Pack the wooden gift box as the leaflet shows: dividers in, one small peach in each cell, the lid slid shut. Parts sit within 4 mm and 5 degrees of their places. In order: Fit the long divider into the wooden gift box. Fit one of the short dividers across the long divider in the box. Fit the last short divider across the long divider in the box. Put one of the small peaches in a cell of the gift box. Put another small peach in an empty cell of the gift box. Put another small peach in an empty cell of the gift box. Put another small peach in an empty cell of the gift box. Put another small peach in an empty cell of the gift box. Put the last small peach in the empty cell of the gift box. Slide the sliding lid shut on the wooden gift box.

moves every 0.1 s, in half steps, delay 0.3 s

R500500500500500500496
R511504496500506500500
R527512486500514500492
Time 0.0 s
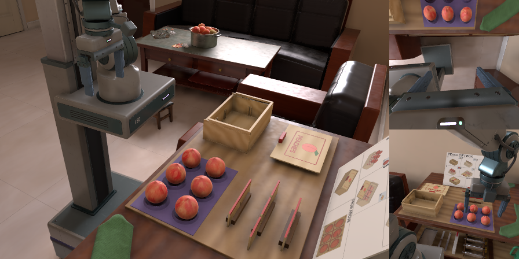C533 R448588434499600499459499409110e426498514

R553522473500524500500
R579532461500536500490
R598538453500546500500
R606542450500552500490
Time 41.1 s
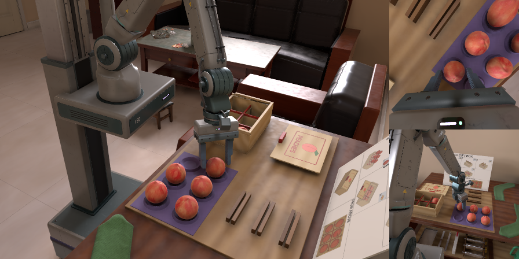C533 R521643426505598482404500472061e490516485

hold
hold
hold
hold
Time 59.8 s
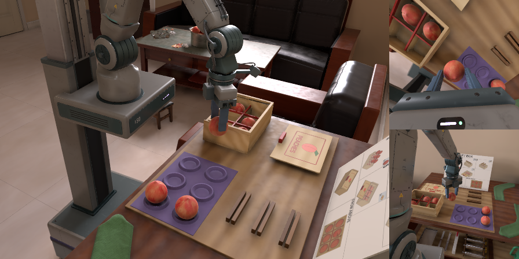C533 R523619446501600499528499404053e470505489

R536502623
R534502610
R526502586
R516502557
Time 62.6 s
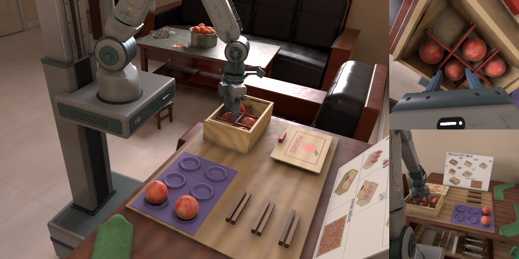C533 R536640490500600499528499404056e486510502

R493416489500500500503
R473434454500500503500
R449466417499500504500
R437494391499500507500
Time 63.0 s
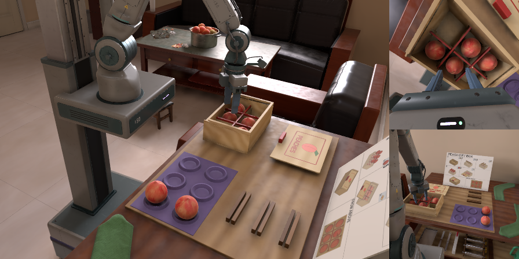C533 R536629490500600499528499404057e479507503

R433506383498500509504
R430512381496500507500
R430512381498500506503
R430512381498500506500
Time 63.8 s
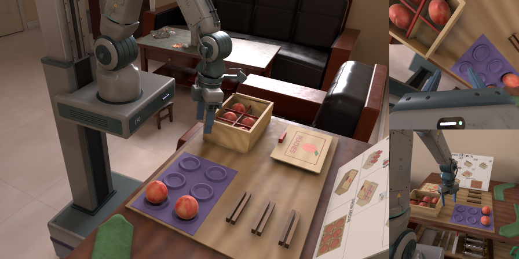C533 R510625446492600498529500404066e469505492

R433512380496500507500
R436512386498500506500
R440510397498500506503
R452508420496500505500
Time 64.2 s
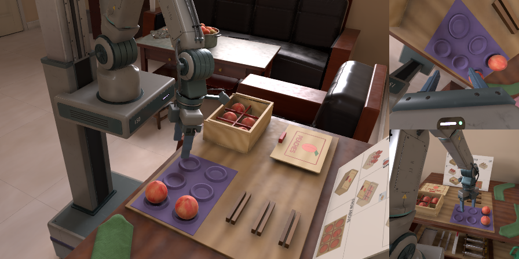C533 R495628421486599496529500404071e470508481

R469506446
R485502475499500502500
hold
hold
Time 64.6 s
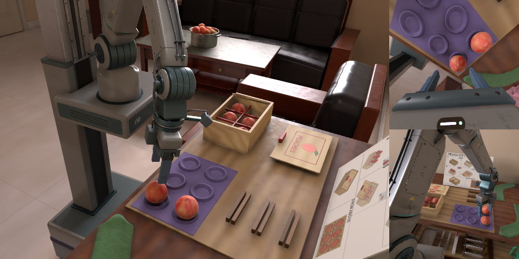C533 R483630402483598495529500404074e471514468

R502500501
R501502498
R501514498
R502530501500500500494
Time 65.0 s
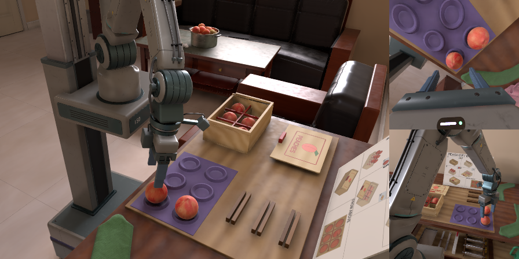C533 R482630400482598495529500404074e470515466

R500542500
R501546498497500500489
R501542498
R500532500500500500500
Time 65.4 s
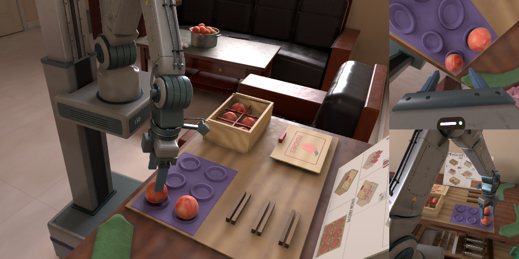C533 R482634400482598495529500404068e471516465

R500518500
R500506500
hold
R499500502500500500490
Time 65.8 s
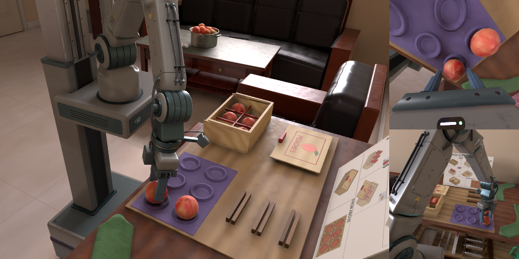C533 R482642399482598494529499404061e474520461

hold
hold
R500500500
hold
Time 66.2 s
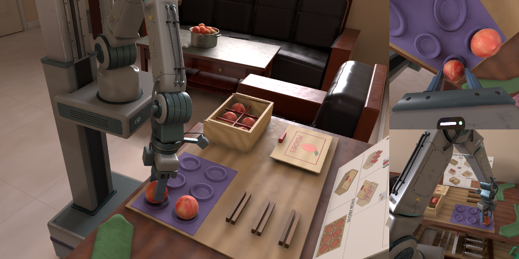C533 R482643399482598494529499404053e475521460

hold
R500480500e501490514
R500454500
R503418503
R508398512
R529406544
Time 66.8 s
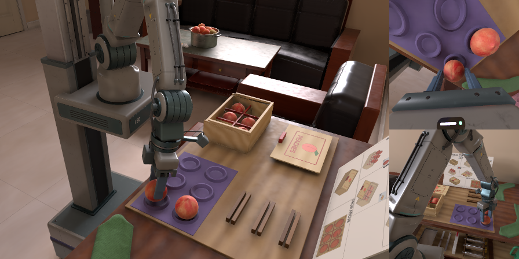C533 R482640399482598494529500404052e475520461

R551432580
R564466604
R570490614
R571502615
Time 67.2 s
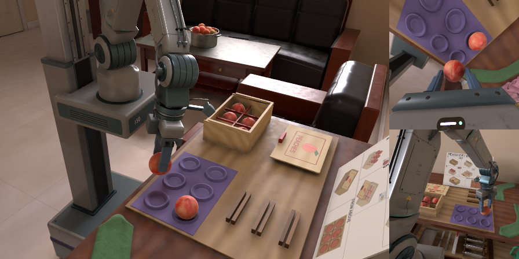C533 R486621406482598494528499404052e470512472

R573504616
R573504616
R571502615
R571502615
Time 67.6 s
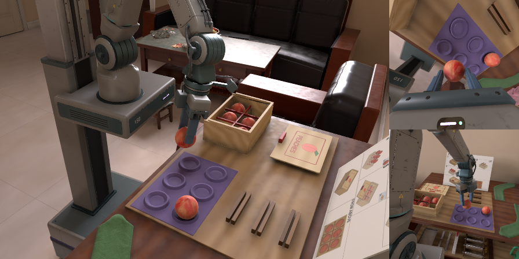C533 R501619429482598493528499404052e469506486

R571502615
R568504610
R563502600
R548502578
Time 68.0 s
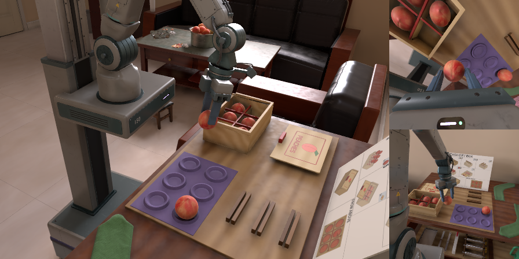C533 R517620454482598493528499404052e471505495

R532500552
R515500525
hold
hold
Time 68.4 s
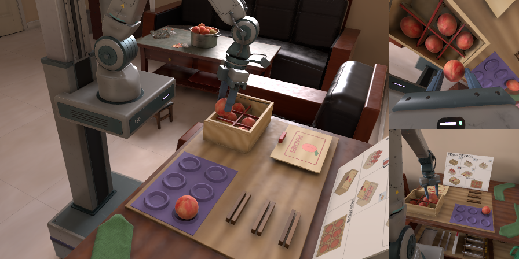C533 R529620473482598494528499404052e476506500

hold
hold
hold
hold
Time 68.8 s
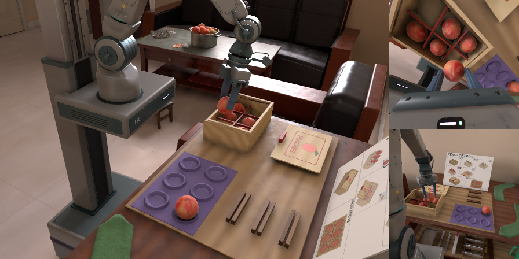C533 R530620475482598494528499404052e477506501

R500500497
hold
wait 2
R497516500502500501500
R494536501
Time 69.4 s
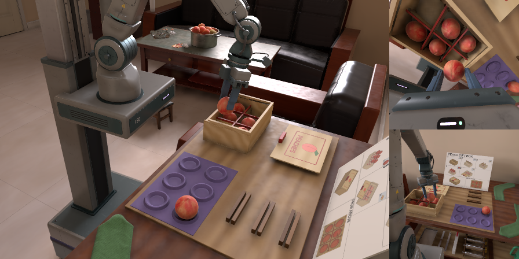C533 R530620474482598494528499404052e477506501

R493550499
R491552498
R491548498
R494542498
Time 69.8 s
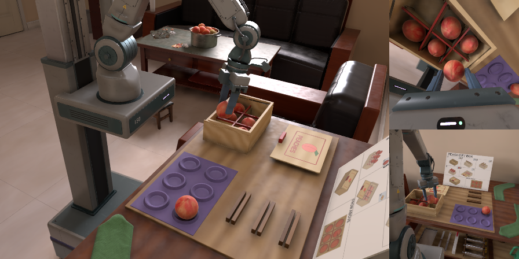C533 R530626475482598495528500404052e479507500

R494534498
R497528497
R498520499
R498516499500500500503
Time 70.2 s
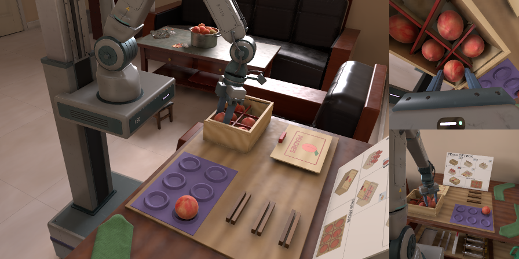C533 R528636474482598495528500404052e485510498

hold
R498502499
hold
hold
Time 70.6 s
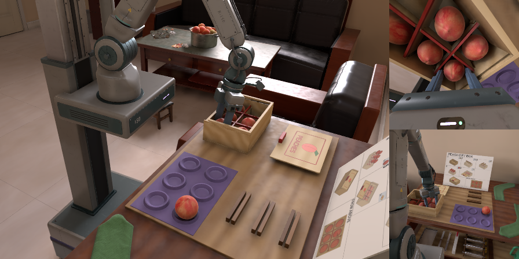C533 R528640474482598495529500404055e488512497

hold
hold
R502484501
R504464501
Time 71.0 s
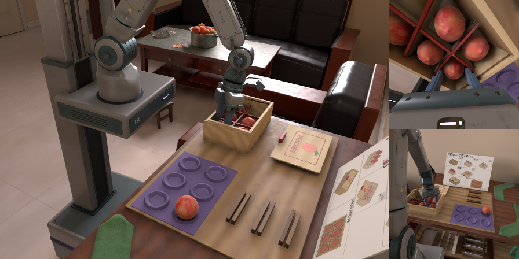C533 R528640474482598495529500404055e488512497

R510438503
R511424499500500500503
R501432470501500496503
R488454433502500491505
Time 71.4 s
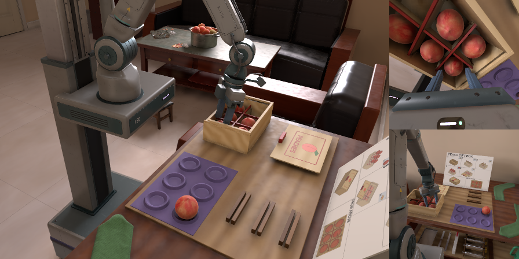C533 R528635474482598495528500404055e486511498

R475482402503500490500
R468502388505500488500
R463512382504500485500
R461514380504500485505
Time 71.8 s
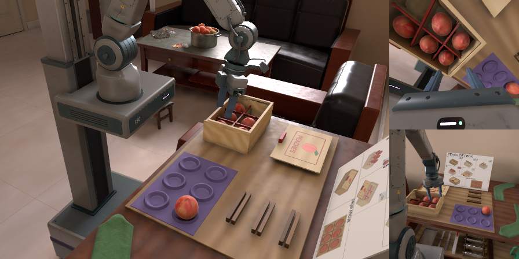C533 R527622465486599495529500404060e477506498

R463514382504500485500
R465514381503500484503
R464512380503500484500
R463512382504500485500e490526433
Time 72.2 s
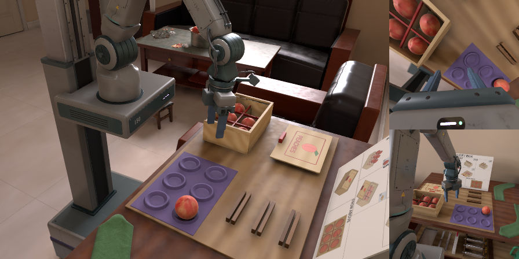C533 R519625440496600499529500404065e473507487

R463512382504500485500
R464512383503500487505
R465510388503500487500
R469510399503500487500
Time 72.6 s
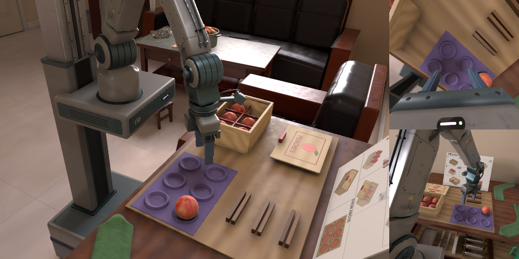C533 R511627415507600502529500404068e471512473

R477508424500500490500
R484506450501500493500
R493502477
hold
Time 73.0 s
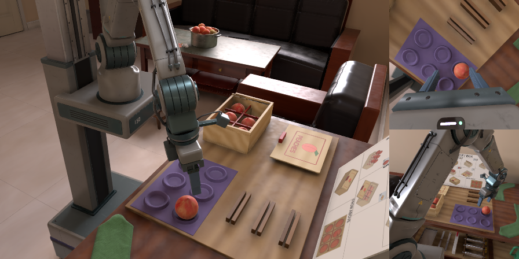C533 R503630392516599505529500404073e467520457

hold
hold
hold
hold
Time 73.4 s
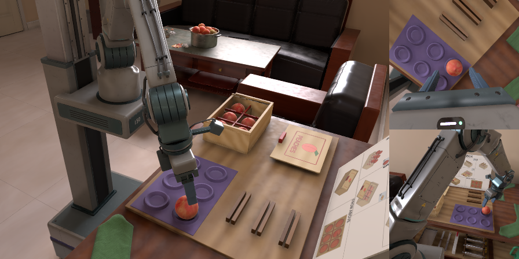C533 R502630388518598505529500404073e465523452

hold
R500500503
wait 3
R500514497
R498530496500502500495
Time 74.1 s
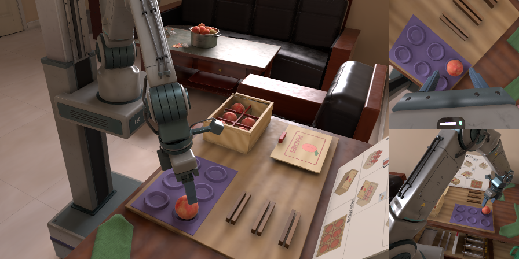C533 R502630388518598505529500404073e465522453

R497544497
R498546499500500500492
R498542499
R498534499
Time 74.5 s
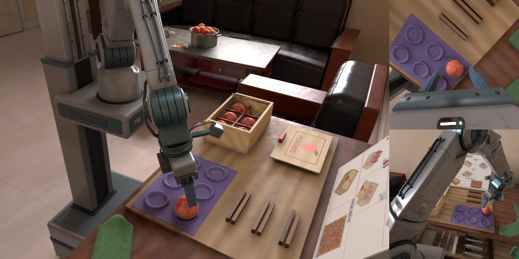C533 R502633388518598505528500404069e465524451

R500520500
hold
hold
R500498500500500500489
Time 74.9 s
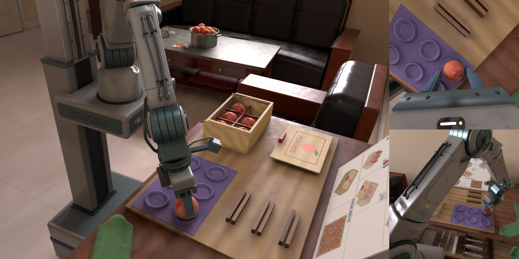C533 R501642387518598505528500404061e466528447

hold
R500500500
hold
hold
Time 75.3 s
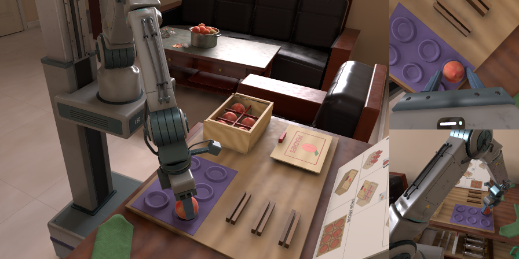C533 R502643388518598505528500404053e466528447

hold
R500480500
R500458500
R500426503
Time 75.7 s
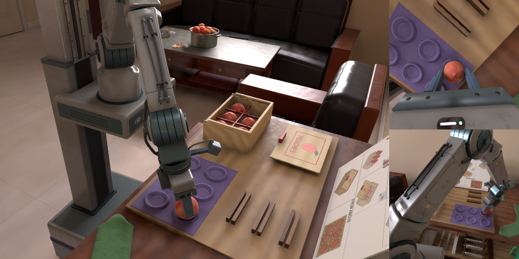C533 R502643387518598505528500404052e466528447

R505406509
R519404536
R534422569
R548456596
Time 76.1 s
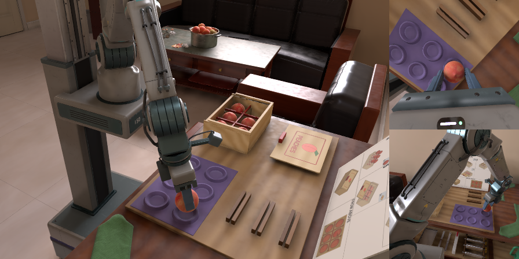C533 R501635388518598505528500404052e465524451

R555486610
R558502615
R557502617
R557500617
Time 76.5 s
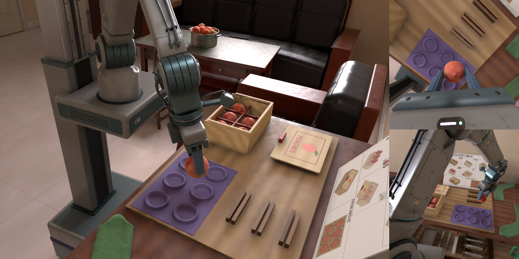C533 R508619400518598505528500404052e464514464

R558502615500500500500
R558502615
R557502614
R557500614
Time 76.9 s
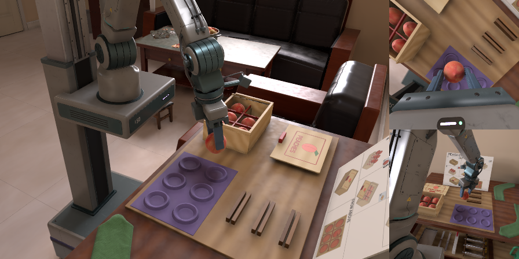C533 R521619425518598505528500404052e466508477

R557502614
R557502614
R558500615
R558500615
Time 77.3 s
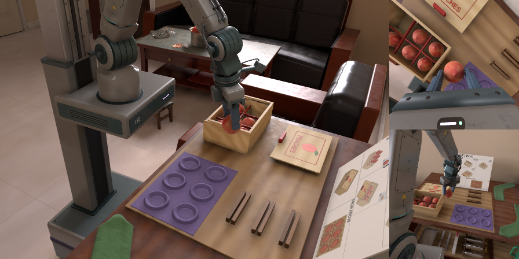C533 R534620449518598505528499404052e469506487

R558502612
R555502607
R548500596
R537500574
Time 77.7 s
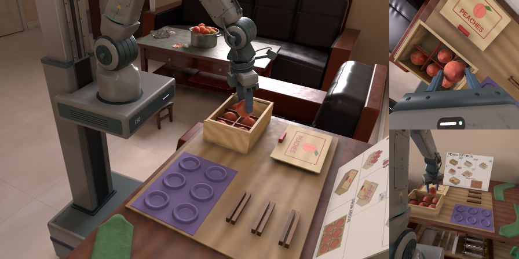C533 R546620473518598505528499404052e473505495

R525500549
R512500523
hold
hold
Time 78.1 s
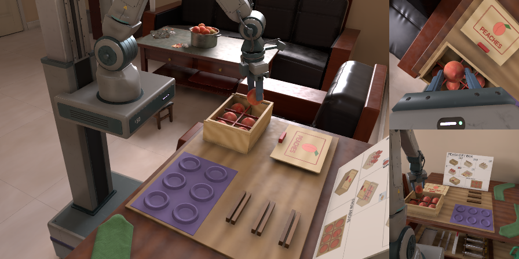C533 R557620493518598505528499404052e479507501

hold
R500498500
hold
R500508500
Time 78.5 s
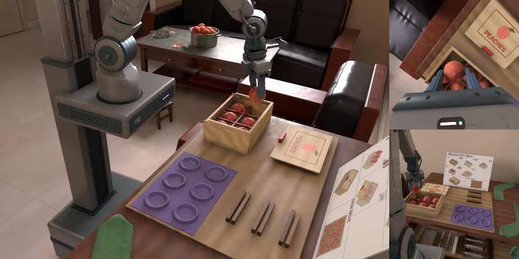C533 R558621496518598505528499404052e480507502

R503528500502498501500e522510502
R504544501e534516499
R507552501e537520496
R506550502e535520492
R506546502
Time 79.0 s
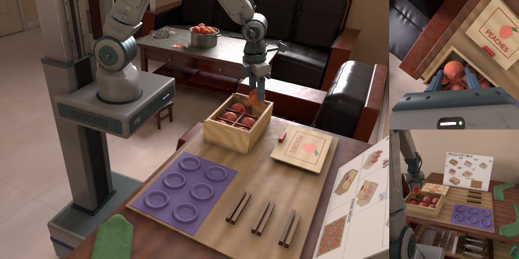C533 R559624496518598506529500404052e481508502

R506538502
R504530501
R503522500
R502518501
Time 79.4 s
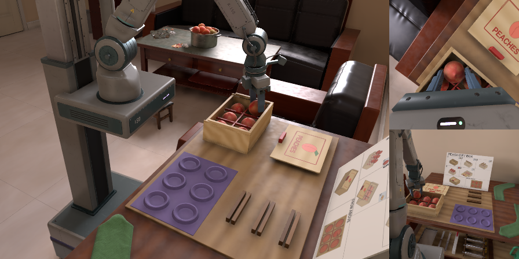C533 R560635497518598506529500404052e489512501

R500512500500500500503
R500506500
hold
hold
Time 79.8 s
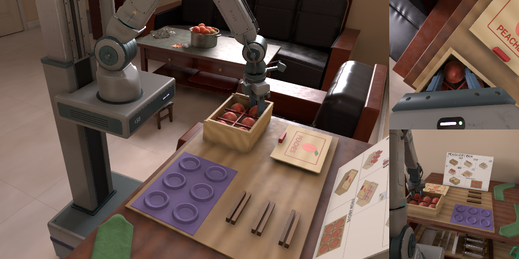C533 R561640497518598506529500404052e493515500

hold
hold
R498482499
R494462498
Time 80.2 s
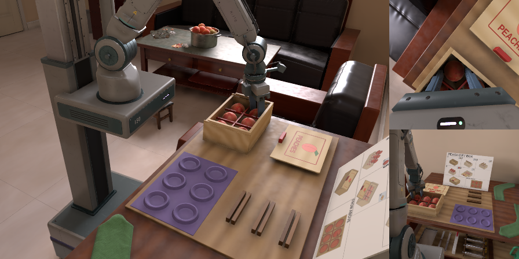C533 R561640497518598506529500404055e493515500

R490436497
R489420494499496502496
R502416478496484502500
R517424460493470505496
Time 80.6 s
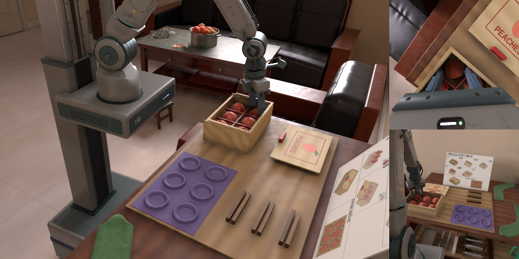C533 R560635497518598506529500404055e491513501

R532442448491460508500
R540456442491454508495
R544462440492452509500
R545462439492452509495
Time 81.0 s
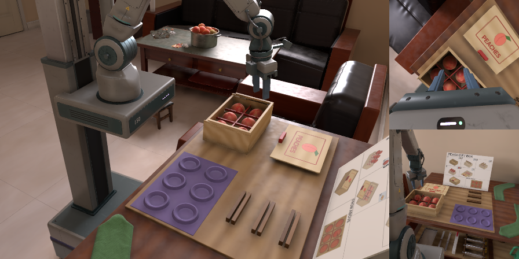C533 R561618491515599505543498410047e482508501

R544462440492452509500
R541464443492452509500
R535470451495460509500
R526478465498470506500
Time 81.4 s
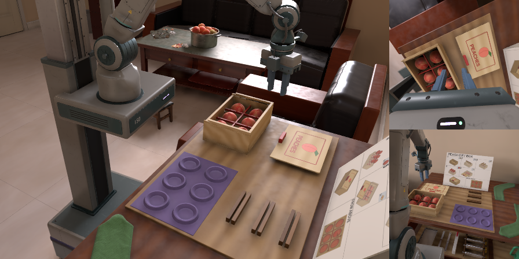C533 R570609478506600502572497430037e488512495

R514488480
R504494493500496500497
hold
hold
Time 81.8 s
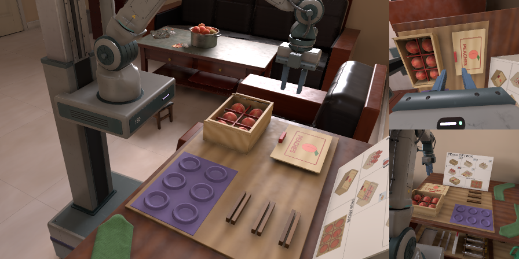C533 R577603469500600500587500451037e494518489

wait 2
R500504500
R500514500e502514504
R500530500e502530504
R500542503e500542503
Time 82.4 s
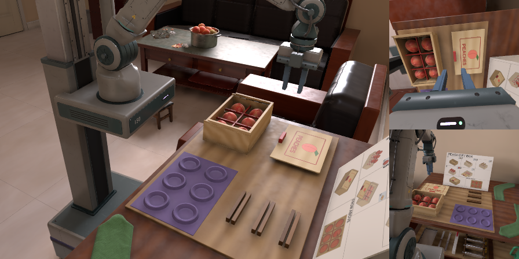C533 R577603468500600500588500452034e495519488

R500552500e501546498
R500552500e501546498
R500546500e500544500
R500542500e500542500
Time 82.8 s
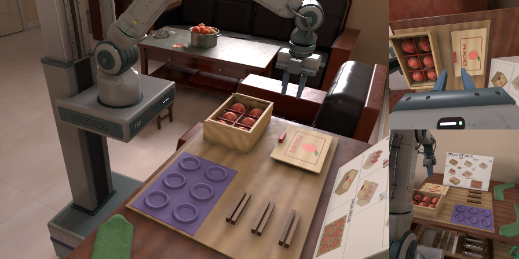C533 R577609468500600500588500452034e495524489

R500540500e500542500
R500542500e500542500
R500540500e500542500
R500540500e500542500
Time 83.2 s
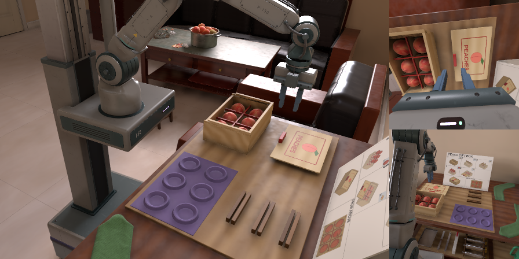C533 R577619469500600500588500452034e495534489

R498540499e499542502
R498532499e496540502
R500516500e497526500
hold
